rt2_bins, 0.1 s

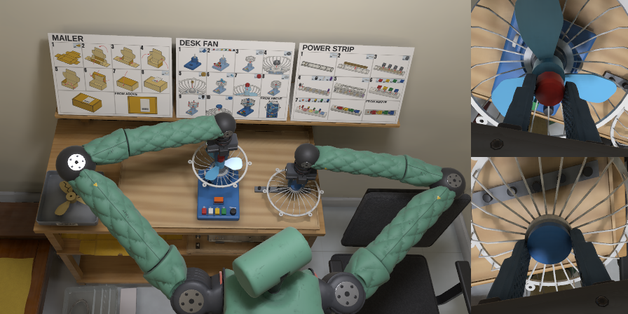R 531 -150 148, 0 0 -100, -2 -100 0, 43. L 601 149 221, 0 0 -100, 16 -99 0, 28. Camera -361 220 1762, 53 -7 -85, -2 -100 7

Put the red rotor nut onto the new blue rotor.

0 128 128 128 128 128 128 178 128 128 125 128 128 128 255
